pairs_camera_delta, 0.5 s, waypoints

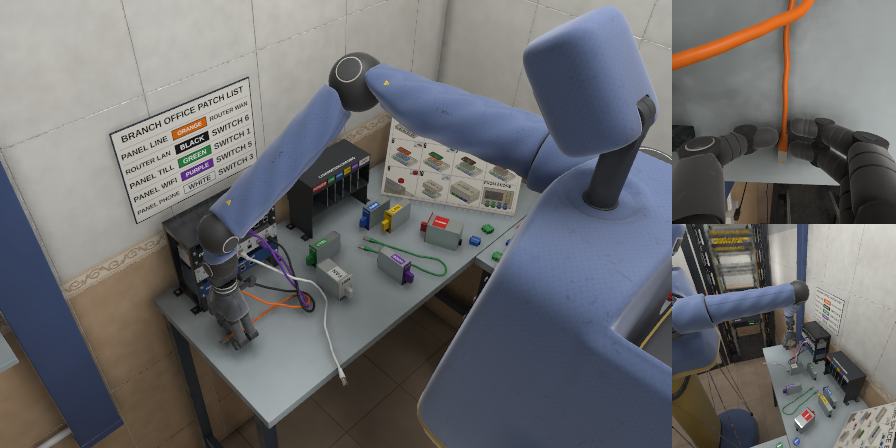R -257 279 1476, -1 74 67, 68 49 -54, 12, tips 0 -18 158, 15 17 160, -15 17 160. Base. Camera 1205, 1 -74 -67

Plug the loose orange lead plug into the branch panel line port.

position x=+0 y=+2 z=+2 grip=-3 thumb thumb_x=+0 thumb_y=+1 thumb_z=-1 index index_x=+0 index_y=-1 index_z=-1 middle middle_x=+0 middle_y=-1 middle_z=-1 | base forward=+0 left=+0 turn_left=+0.0
